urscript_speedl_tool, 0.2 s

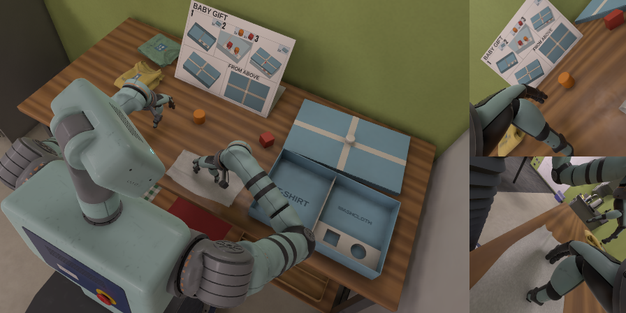R -29 980 571, -1 100 0, -87 0 49, 62, tips 13 2 104, 18 76 105, 4 77 105. L -182 895 750, 0 100 -1, -47 -1 -88, 81, tips 13 11 103, 18 -89 104, 4 -90 106. Base. Camera 994, 5 83 55, 100 -7 0

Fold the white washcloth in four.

speedl(in_tool([0.000, -0.001, 0.011, 0.00, 0.00, 0.00]), a=5) # right
rq_move(59) # right
set_thumb([0.000, 0.000, 0.000]) # right
set_index([0.000, 0.000, 0.000]) # right
set_middle([0.000, 0.000, 0.000]) # right
speedl(in_tool([0.000, 0.000, 0.000, 0.00, 0.00, 0.00]), a=5) # left
rq_move(0) # left
set_thumb([0.000, 0.000, 0.000]) # left
set_index([0.000, 0.000, 0.000]) # left
set_middle([0.000, 0.000, 0.000]) # left
set_base([0.000, 0.000, 0.00])
